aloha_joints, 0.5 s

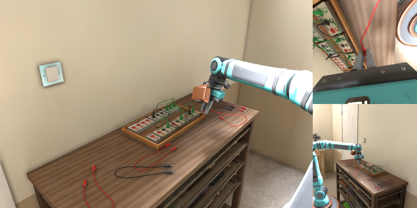R joints 11 -14 108 14 78 -115, 548 -39 142, 18 20 -96, -96 -19 -21, 10. Base. Camera -187 695 632, 77 -48 -41, -54 -84 -1
[0.186, -0.237, 1.890, 0.241, 1.355, -2.007, 0.09, 0.000, 0.000, 0.000]

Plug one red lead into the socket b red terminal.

[0.062, -0.187, 2.057, 0.245, 1.345, -2.008, 0.00, 0.000, 0.000, 0.000]
